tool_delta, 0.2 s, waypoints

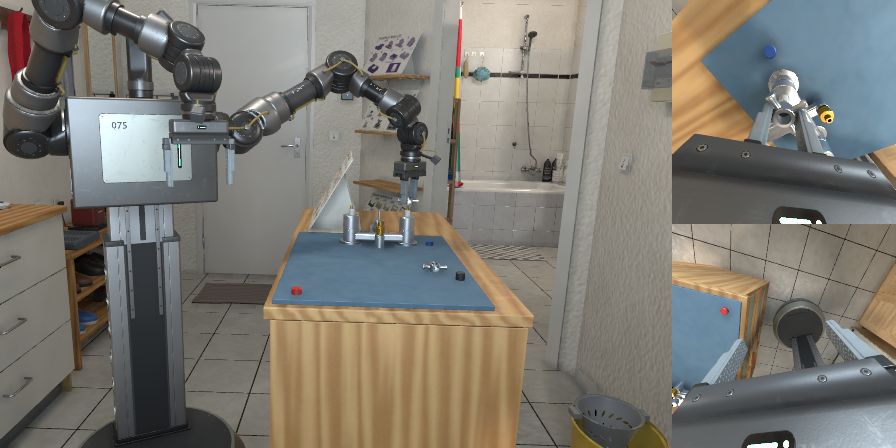R -275 148 1085, 0 100 0, -90 0 -44, 110. L 238 273 1673, -1 100 0, -71 0 -70, 31. Base. Camera 1292, 1 21 98, 100 -3 0

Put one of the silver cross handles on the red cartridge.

R500500500 L500500506500500500490 B500500500
